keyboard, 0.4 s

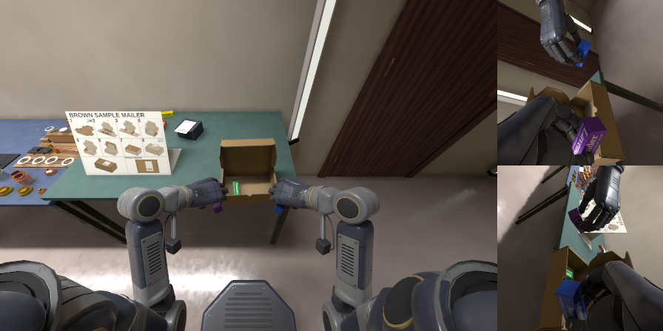R 108 486 274, 1 90 43, -94 -14 30, 22, tips 16 27 125, 21 64 126, 3 63 125, -13 57 122, -27 59 109. L -110 486 275, -1 91 42, -94 14 -31, 21, tips 15 -27 125, 21 -64 126, 4 -63 125, -12 -57 122, -27 -59 109. Base. Head 0 49. Camera 1435, 0 75 66, 100 0 0

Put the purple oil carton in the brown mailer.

R> f35 s1 x15 L> f36 x15
